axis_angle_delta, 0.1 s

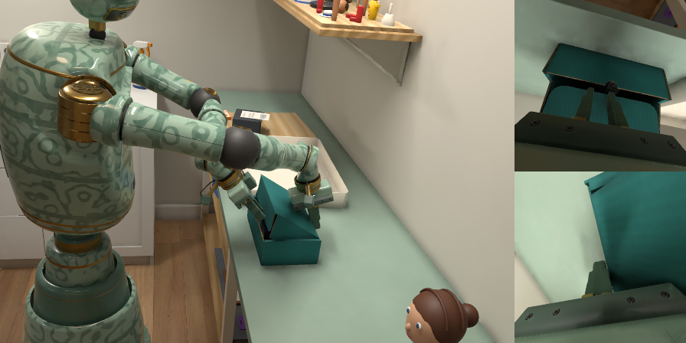R 645 -120 57, 30 0 -95, -95 2 -30, 0. L 480 -124 99, 64 -1 -77, 1 100 -1, 24. Base. Camera 204 -1236 784, 20 87 -44, 98 -18 10

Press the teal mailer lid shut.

right position: 0.1 0.1 -0.8; rotation: 0.78 -0.57 -0.25 0.2; gripper: 0.0
left position: 0.4 0.3 0.0; rotation: 0.01 0.06 -1.00 0.5
base: 0.0 0.0 0.0
